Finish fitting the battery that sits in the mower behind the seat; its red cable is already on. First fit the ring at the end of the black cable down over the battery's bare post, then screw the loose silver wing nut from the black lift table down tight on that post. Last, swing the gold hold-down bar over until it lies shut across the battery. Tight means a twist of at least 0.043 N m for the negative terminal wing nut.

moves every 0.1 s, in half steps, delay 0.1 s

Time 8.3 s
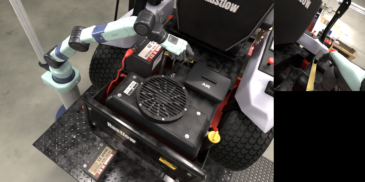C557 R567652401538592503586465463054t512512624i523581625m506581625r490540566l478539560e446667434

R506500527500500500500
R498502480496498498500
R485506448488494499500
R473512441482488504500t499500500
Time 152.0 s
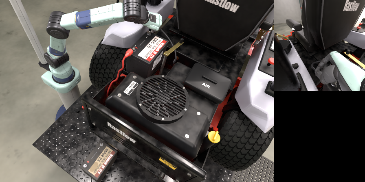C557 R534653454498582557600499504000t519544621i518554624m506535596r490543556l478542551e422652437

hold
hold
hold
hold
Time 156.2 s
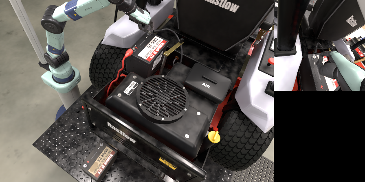C557 R517648430500600500598500520000t533578594i529610621m505540564r490538559l478537555e413647444

R498522500
R510514503
R520506506
R521502512
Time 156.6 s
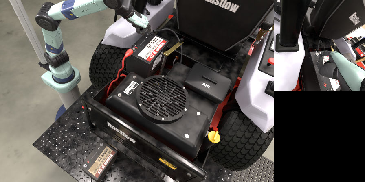C557 R517651430500600500598500520000t533578594i529610621m505540564r490538559l478537555e412647444

R518500518
R510498523
R504500526
R495500528i501504499
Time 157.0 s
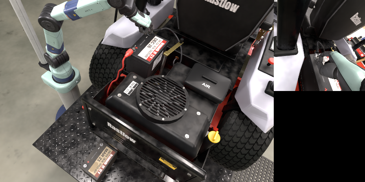C557 R520651432500600499598500520000t533578594i527606623m505540564r490538559l478537555e413647445

R487502529i503505498
R482502524i504506498
R476502520i508505498
R473500512i511502499
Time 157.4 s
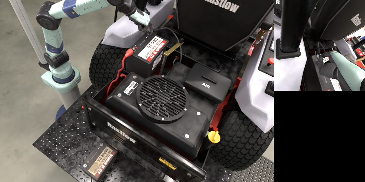C557 R518651435500600499598500518000t533578594i521612621m505540564r490538559l478537555e409646447

R474502502i511500500
R479502492i510498500
R481500484i510496501
R490498479i508496502
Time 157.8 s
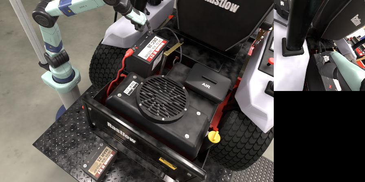C557 R514652435500600500598500518000t533578594i527618618m505540564r490538559l478537555e406645449

R498498478i506491504
R508498477
R516500479i502492503
R523500488i496498501
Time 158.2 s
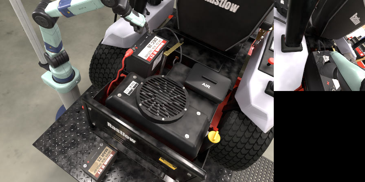C557 R514651431500600500598500520000t533578594i534610621m505540564r490538559l478537555e408646446

R524500496i495500500
R526500506i495501500
R523500512
R518500520
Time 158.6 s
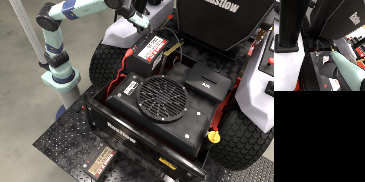C557 R518651430500600500598500520000t533578594i529606623m505540564r490538559l478537555e413647444

R512500525
R502502526i500505498
R493500530i502505498
R485502527i503506498
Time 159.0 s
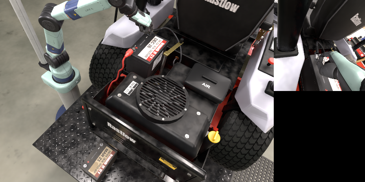C557 R520651433500600499598500520000t533578594i524605623m505540564r490538559l478537555e413647446

R480500524i506507497
R474500518i509506497
R473502506i509504498
R476502496i509503499
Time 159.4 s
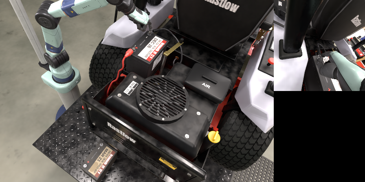C557 R516651436500600499598500519000t533578594i523612620m505540564r490538559l478537555e408645448

R479500490i510501499
R485500485i509499500
R492498479i507495502
R502498478i506492503
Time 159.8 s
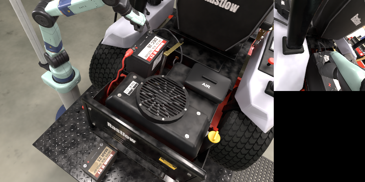C557 R513652433499600499598501519000t533578594i530619617m505540564r490538559l478537555e407645449

R510498477i503491504
R518500482i500493503
R523500490i496498501
R526500500i495500500
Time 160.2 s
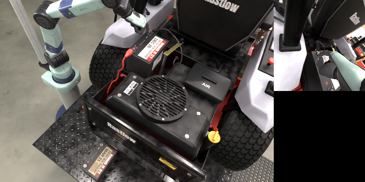C557 R515651430500600500598500520000t533578594i534609621m505540564r490538559l478537555e410646446

R525498508i496501500
R521500514
R516500522
R508500525i499504499
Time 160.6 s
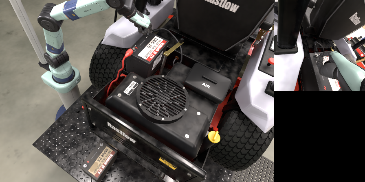C557 R519651431500600500598500521000t533578594i528606623m505540564r490538559l478537555e414647445

R501500528i501505498
R492500525
R484502523i503505498
R476500518i503505498
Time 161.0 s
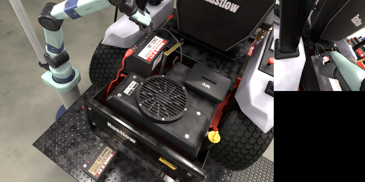C557 R519651435500600499598500520000t533578594i526609622m505540564r490538559l478537555e412647447

R475500512i504503499
R484492505i503499500
R496486500i503498501
R505474492i501497501
